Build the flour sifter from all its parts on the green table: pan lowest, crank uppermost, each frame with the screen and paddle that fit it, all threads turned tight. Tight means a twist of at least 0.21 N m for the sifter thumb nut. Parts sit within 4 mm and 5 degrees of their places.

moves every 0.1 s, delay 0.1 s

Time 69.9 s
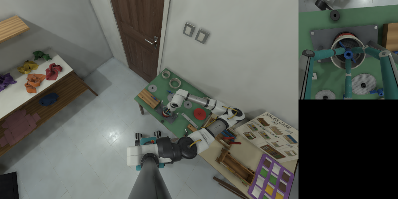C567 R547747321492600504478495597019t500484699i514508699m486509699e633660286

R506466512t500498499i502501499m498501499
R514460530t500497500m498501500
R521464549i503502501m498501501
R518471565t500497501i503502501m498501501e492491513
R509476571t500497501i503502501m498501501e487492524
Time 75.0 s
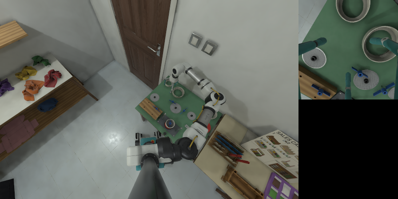C567 R557739387496600501579504439115t500436699i555532700m445532700e611658313

R501504518499548499500
R501504518499547499500
R502505518499547500500
R502505518499547500500
R502505519499548500500
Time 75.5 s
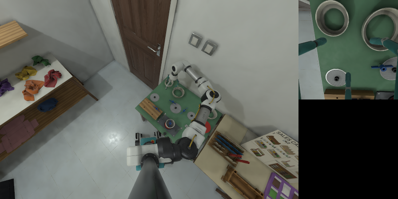C567 R558741395497600501525501403115t500436699i555532700m445532700e605659317

R502505519499548499500
R502505520499548499500e480502511
R502505520500547499500
R502505522500547499500
R502505522500547499500
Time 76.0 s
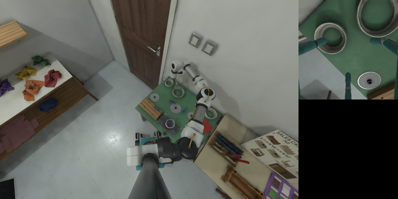C567 R560744403498600500459499409115t500436699i555532700m445532700e598661322

R502506524499548499500
R503506524500546499500
R502506522500540499500
R502505518500531499500
R501503512500521499500
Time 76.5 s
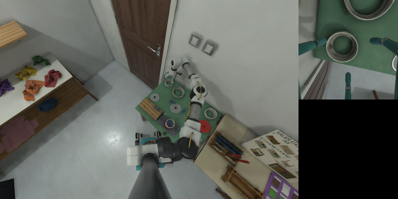C567 R561747413499600500412499452115t500436699i555532700m444532700e587663327

R501501507501513499500
R500499503
hold
hold
R499498499500500500500
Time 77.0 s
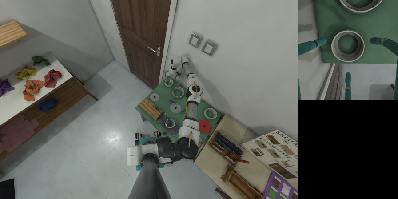C567 R562749417500600500404500471115t500436699i555532700m445532700e581664330

hold
hold
hold
R499515498
R499530498
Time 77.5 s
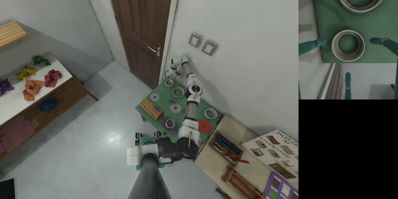C567 R562749417500600500404500471115t500436699i555532700m445532700e581664330

R499539498
R499536498
R499525498
R499516497
R499507498
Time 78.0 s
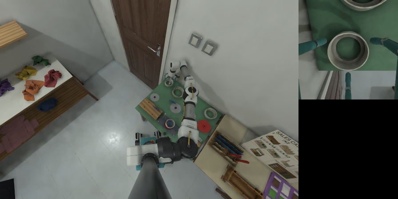C567 R562761417500600500404500471115t500436699i555532700m444532700e577670330

hold
hold
hold
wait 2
R499498497
hold
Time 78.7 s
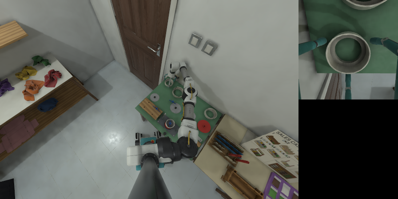C567 R562764417500600500404500471115t500436699i555532700m444532700e576672330

hold
hold
Rt500503500i498499500m502499500
Rt500509500i493496500m507496500
Rt500513500i490494500m510494500
Rt500511500i490494500m510494500
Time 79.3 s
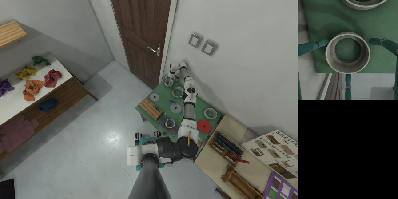C567 R562764417500600500404500471104t500443699i551529700m449529699e577672330

Ri492496500m508495500
Rt500516499i479488498m522487498
Rt500527496i466480494m535480494
Rt500529496i464479493m538478493
R499495496i464479493
R499480490
R498464480
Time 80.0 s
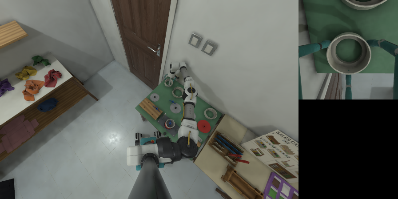C567 R562764417500600500404500471095t500448699i547528700m453528700e577672330

R497457464i463479493
R496459447
R496466434
R495470425
R494473419e557483460
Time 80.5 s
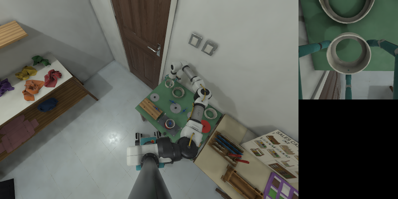C567 R561750403500600501404501471095t500448699i547528700m453528700e598663322

R493475417
R494478427
R495482441
R496487460
R497492475
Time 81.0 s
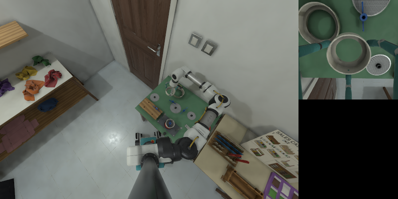C567 R559741374500600502404501471095t500448699i547528700m453528700e618657307

R498495486
hold
hold
hold
R499499499
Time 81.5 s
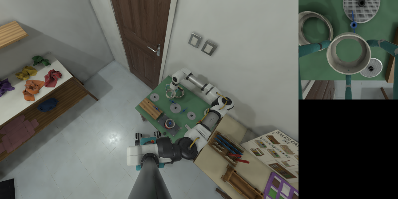C567 R558739367500600500404500471095t500448699i547528700m453528700e620656304

hold
hold
hold
R499499500
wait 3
Ri463480493
B496502493
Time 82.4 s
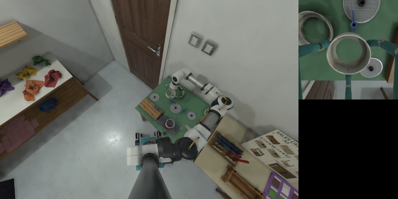C567 R558739367500600500404500471095t500448699i547528700m453528700e620657304

B487506478
B476512460
B468516447
B465518442
B469516448
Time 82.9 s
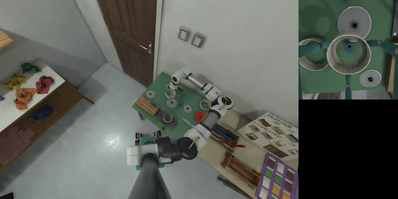C567 R557739367500600500404500471095t500448699i546528700m452528700e618656309

B477511461
B489505480
hold
hold
hold
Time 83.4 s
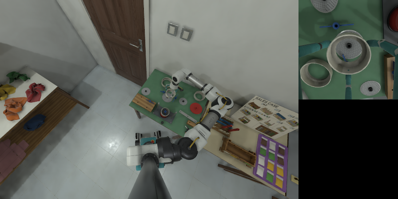C567 R559739368500600500404500471095t500448699i546528700m452528700e621657304

hold
hold
hold
hold
hold
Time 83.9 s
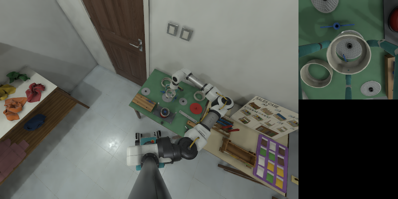C567 R558739367500600500404500471095t500448699i546528700m452528700e620657304

R500489483500496500500
R500479466500491500500
R499468448500485500500
R497462438500480500500
R493459434500475500500
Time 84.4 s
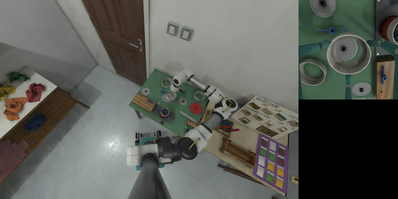C567 R558733357500600500408500461095t500448699i546528700m452528700e624655300

R487458434500471500500
R478457436499467500500
R471460439499466499500e503485495
R463474442499468499500
R460493447499472499500
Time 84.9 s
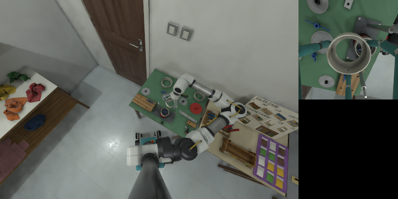C567 R551717332500600501432501427095t500448699i546528700m452528700e630651292

R467523460499481500500
R479546475
R490551488m538478492
R496543494
R498528498
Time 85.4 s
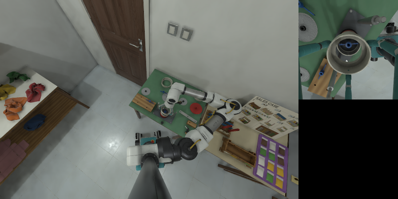C567 R542728319500600500449501414095t500448699i546528700m452528700e627652297

R499516499
R499507499
hold
R499500499
hold
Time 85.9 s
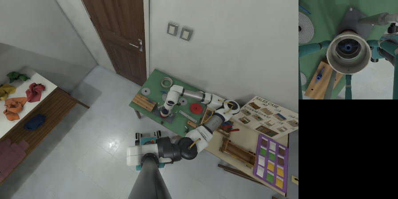C567 R541734319500600500449500414095t500448699i546528700m452528700e627656297

hold
R500507500
R500515500499500500500
R500519500
R500517500
R499512499
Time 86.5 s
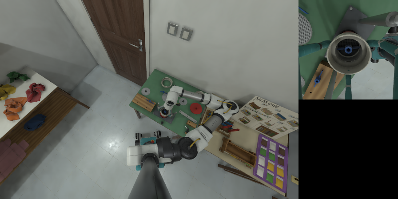C567 R542739319500600499449499414095t500448699i546528700m452528700e627657297

R499507499
R499504499
hold
hold
R499499499t500520498i471485496m529484496
Rt500507500i490495500m510494500e501496498
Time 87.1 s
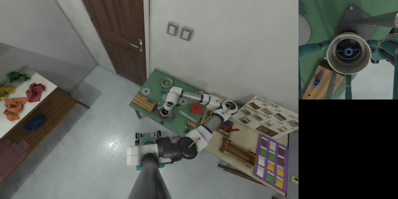C567 R542742320500600499449499414095t500449699i547528700m452528699e626659297

R499498499t500499500i501500500m499500500
R499495499t500499500i501500500m499500500
R499479499t500498500i501501500m499501500
R499460499t500498500i501501500m499501500
R499439499t500493500i505502500m496502500
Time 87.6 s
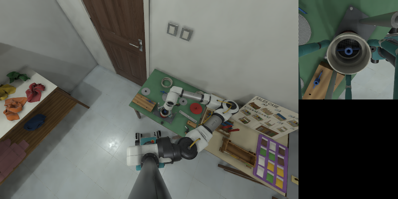C567 R542738319500600499449499414100t500446699i549530700m450530700e626657297

R500427499t500491500i507503500m494503500
R503421501i504501500m496502500
R510423505t500498501m499500500e505473490
R526440515
R543462527
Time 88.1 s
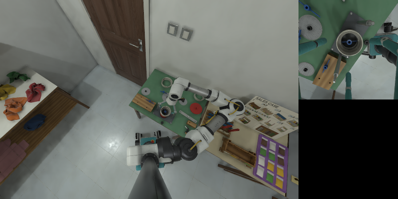C567 R544710321500600500449500414114t500437700i554532700m445532700e627648296

R555491535
R560514538
R559533537
R557544535501500499500
R553551534
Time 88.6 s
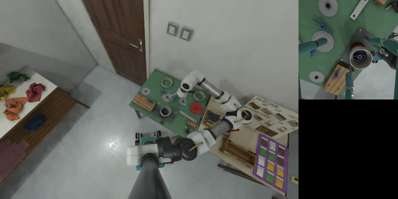C567 R565710335499600499449498414114t500437700i554532700m445532700e635649284

R551554532
R548557531
R546559529
R544561528e502510496
R542560526e499508502
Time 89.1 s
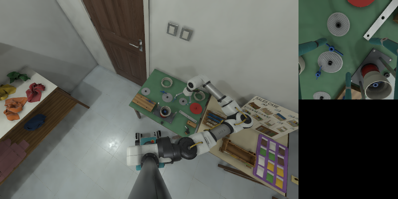C567 R585733348499600499449499414113t500437700i554532700m445532700e638655277

R535551522e498509504
R527538516e498508504
R517524510
R509513505
R503506502
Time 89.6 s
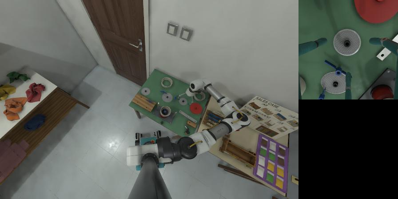C567 R597751356500600499449499414113t500437700i554532700m445532700e637658278

hold
hold
hold
R499503499t500502500i498499500m502499500
R500509499t500507500i493496500m507496500
R500515499t500511500i490494500m510494500
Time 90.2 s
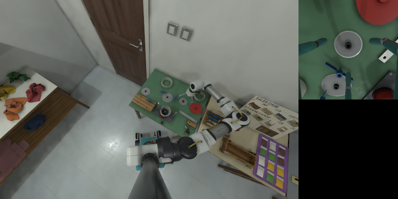C567 R598753356500600500449500414111t500439700i553531700m446531700e637659279

R500519499t500511500i490494500m510494500
R499520499t500511500i490494500m510494500
R499520498t500512500i490494500m510494500
R499517499t500512500i490494500m510494500
R500514499t500512500i489494500m510494500
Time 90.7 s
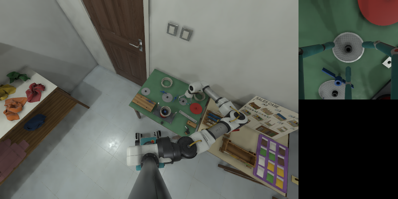C567 R598761356500600500449500414071t500458700i536521700m463521700e636661280

R500510499t500513500i489494500m511494500
R499507499t500513500i489494500m511494500
R499505499t500506500i495497500m505497500
R499504499t500504500i495497500m505497500
R499505499t500504499i496497499m504497499
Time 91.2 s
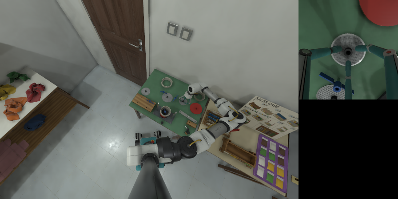C567 R598765356500600500449500414038t500476700i522513700m477513700e635662281

R499505499t500509497i490494497m510494497
Rt500499500i500499500m501499500
R499501499t500497501i503502501
hold
Rt500498501
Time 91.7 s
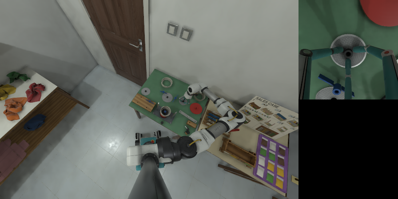C567 R598767356500600500449500414029t500479699i518510699m482510699e635663281

Rm498501501
Rt500498501i502501501m498502501
Rt500505500i497498500m504498500
Ri496498500
Rt500506500
Ri496498500m503498500
Rt500512496i485491495m515491495
Rt500523491i472484487m529483487
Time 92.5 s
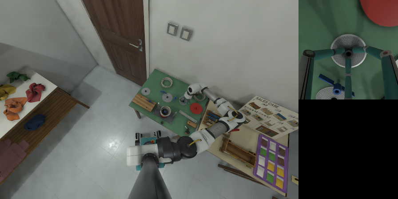C567 R599767357500600500449500414021t500484700i515509699m485508699e635663281

R496491496t500522491i472484487m528484487
R489474492t500517494i479488491m522487491
R479457486t500513496i483490493m518489493
R468445480t500511496i485492494m516490493
R460441474t500509497i486493495m514491494
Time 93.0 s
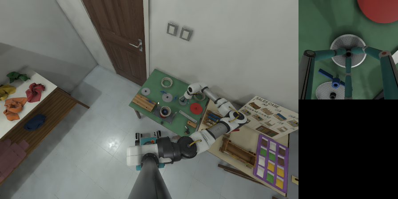C567 R596761354500600500449500414015t500487698i513507699m487508699e636661279

R455440471t500508498i488494496m513492495
R453441468e501486498
R450444467i489494496m512493495
R447448465t500508497i490495496
R444454463t500507498i491496497m510494496
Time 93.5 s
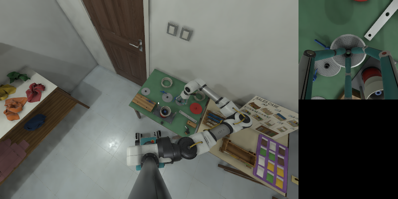C567 R579738344500600501449501414016t500486699i513508699m487507699e637656277

R441461461t500506498m510495496
R438469459i491495497m511494496
R436480458e483491532
R436494458e477495538
R447508464t500507497i490495496e479499533
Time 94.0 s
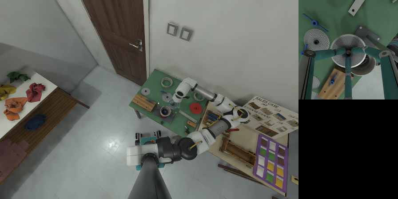C567 R555724329500600501449501414017t500486699i513508699m487507699e633653287

R464519475
R481522486t500508498i489494496m512493495
R492518493t500511497i485492494m517491493
R497511497t500513496i483491493m519490492
Rt500512496m518490493
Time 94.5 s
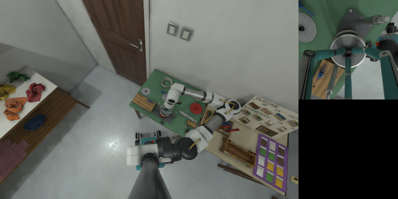C567 R542730319500600500449500414016t500486699i513508699m487507699e627654297

Rt500511496i485492494m516491493
Rt500510497m516491494
Ri486492495m515491494
hold
R500500499i486493495
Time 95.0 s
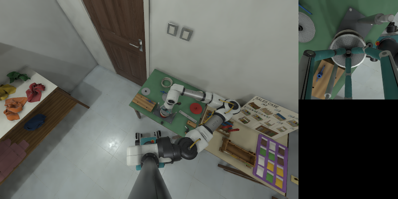C567 R541731319500600500449500414016t500487699i513508699m487508699e627654297

R500507499500500501500
R501516499500500502500
R501523499t500509497i487493495m514492494
R500525500
R500522499
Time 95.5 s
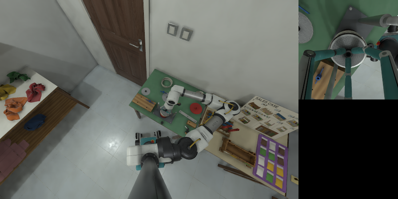C567 R542736319498600500449499414016t500486699i513508699m487507699e627656296

R499518499m515492494
R499512499
R499507499
hold
R499501499
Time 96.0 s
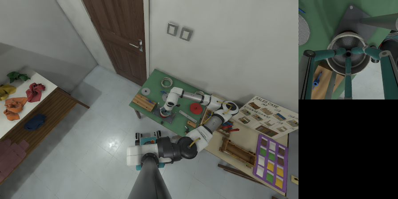C567 R542743319498600500449499414016t500486699i513508699m487508699e627659296

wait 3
R499499499t500507498i489494496m512493496
Rt500502499i496498499m504498499
R499498499t500499500i501500500m499500500
R499495499t500499500i501501500m499501500
R500480500t500498500i502501500m499501500
R501464505t500498500i502501500m499501500
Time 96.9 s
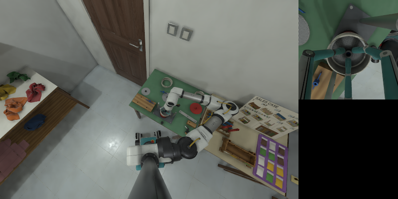C567 R542742319498600500449499414020t500485699i514509699m485509699e627659296

R508458522500499500500t500495500i504502500m496502500e505483494
R516463540500498499500t500495500
R522482557500497499500m497502500
R523500566500496499500t500498500i502501500
R517515571500495499500t500499501i501501501
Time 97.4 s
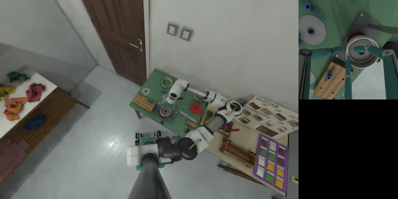C567 R547730332498600500451499413031t500479699i519511699m481511699e628654295

R509522574501495499500t500499501m499500500
R500524575501495499500e472507533
R492525574502496499500
R485524573502496499500
R480524569502497499500
